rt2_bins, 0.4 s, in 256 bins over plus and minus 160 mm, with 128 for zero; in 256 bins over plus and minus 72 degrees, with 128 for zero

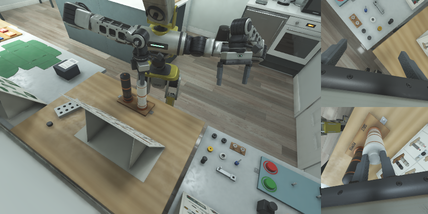R 327 -31 213, 1 0 -100, 86 51 0, 25. L 337 373 304, 45 16 -88, 34 -94 0, 110. Base. Camera 901 140 704, -65 -7 -75, -19 98 7

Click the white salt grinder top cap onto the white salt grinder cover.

0 128 128 128 128 128 128 154 128 128 128 128 128 128 0 128 128 128
